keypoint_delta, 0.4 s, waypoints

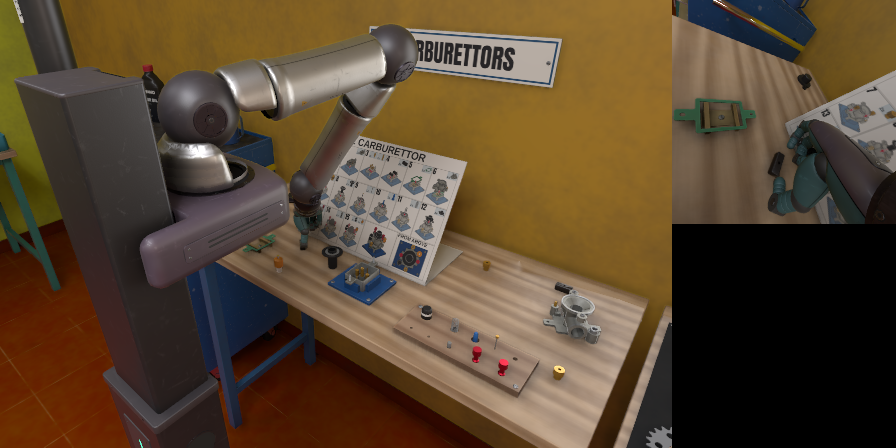R -102 634 1058, 0 100 0, -9 0 100, 29, tips 16 17 107, 16 77 107, 6 44 75, -10 40 66, -21 39 59. Base. Camera 657, -1 48 87, 100 2 0

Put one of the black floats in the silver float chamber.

R500519500499500505500500496t500500500i500500500m500500500l500500500
